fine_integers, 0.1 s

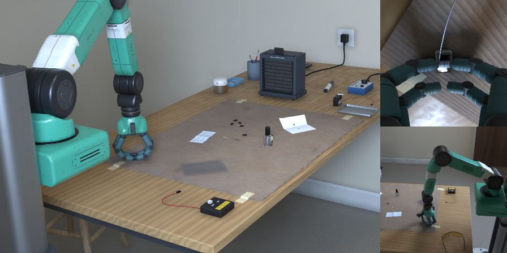R 485 109 3, 0 0 -100, 70 -71 0, 19, tips 18 -17 131, 18 18 130, -18 12 128, -18 -12 128. Camera -916 -1122 752, 77 55 -33, 57 -82 -4
48522,10895,342,29075,11877,-31,1865,1842,-1651,13086,1842,1815,13042,-1842,1182,12830,-1842,-1154,12810

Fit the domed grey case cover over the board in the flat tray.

48523,10896,330,29074,11877,-35,2445,1842,-2002,13065,1842,2055,13030,-1842,1574,12829,-1842,-1554,12810
